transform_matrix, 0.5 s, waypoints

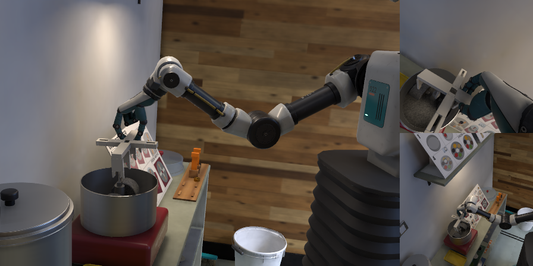R 670 -264 326, -2 7 -100, 95 -32 -4, 23, tips 15 28 124, 23 66 125, 6 66 125, -10 42 56, -22 42 51. Base. Camera 763 957 692, -23 -94 -27, -97 21 8
matrix: 0.327 0.945 -0.018 0.670 0.943 -0.325 0.067 -0.264 0.057 -0.039 -0.998 0.326; gripper: 0.023; thumb: 0.015 0.028 0.124; index: 0.023 0.066 0.125; middle: 0.006 0.066 0.125; ring: -0.010 0.042 0.056; little: -0.022 0.042 0.051
base: 0.000 0.000 0.000

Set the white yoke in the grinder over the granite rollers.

matrix: 0.331 0.943 0.028 0.688 0.939 -0.333 0.087 -0.237 0.091 -0.002 -0.996 0.282; gripper: 0.008; thumb: 0.017 0.046 0.118; index: 0.022 0.058 0.123; middle: 0.006 0.057 0.122; ring: -0.010 0.043 0.056; little: -0.021 0.041 0.051
